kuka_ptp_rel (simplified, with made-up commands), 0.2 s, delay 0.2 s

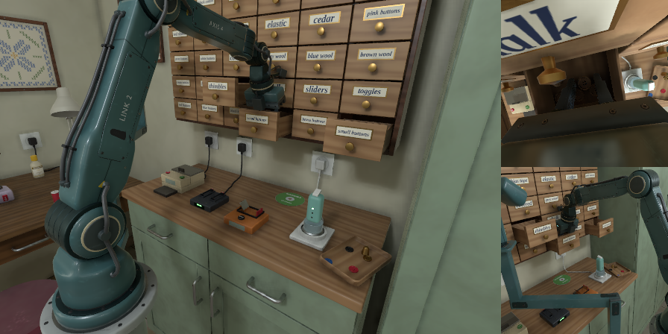R joints -41 21 85 1 50 0, 420 364 296, 32 27 -91, 65 -76 0, 34. Camera 158 -393 443, 24 91 -34, 97 -25 2

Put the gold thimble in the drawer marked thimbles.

PTP_REL {A1 0.76, A2 -2.43, A3 -1.73, A4 -0.17, A5 2.97, A6 -0.44}
